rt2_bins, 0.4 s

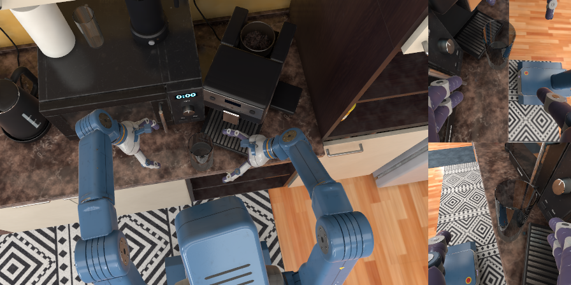R 509 -67 199, 18 73 -65, 98 -22 3, 126, tips 0 -75 146, 12 74 147, -12 74 147. L 556 147 256, -2 -50 -86, -100 2 1, 100, tips 0 59 146, 12 -58 146, -12 -58 147. Camera 169 38 1406, 30 -5 -95, -16 -99 0

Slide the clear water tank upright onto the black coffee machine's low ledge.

0 139 141 126 127 124 119 0 128 128 128 128 128 128 128 128 128 127 142 133 128 128 128 52 128 128 128 128 128 128 128 128 128
